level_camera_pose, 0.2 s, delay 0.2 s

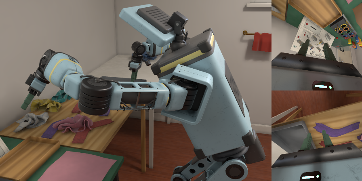R -24 554 1649, -16 99 5, -30 0 -95, 37. L -444 422 981, -60 79 -12, 18 -1 -98, 48. Base. Camera 1489, -1 36 93, 100 2 0
R494638662484599505470500405037 L389606495440579488518499402048 B500500500

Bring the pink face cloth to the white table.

R494639662484599505470500405037 B501512500
